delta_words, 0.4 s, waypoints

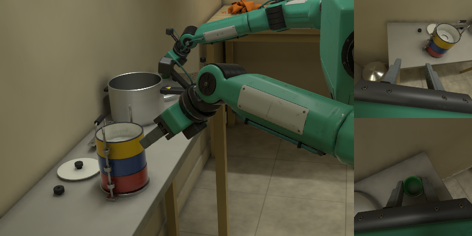R -97 674 2077, -55 75 37, 55 0 83, 39. L -74 441 943, -64 64 43, 55 -1 83, 50. Base. Camera 704, -3 39 92, 100 7 0

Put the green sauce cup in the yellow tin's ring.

R up 15 tipaway 0 close 4 L right 0 cw 1 B500500500
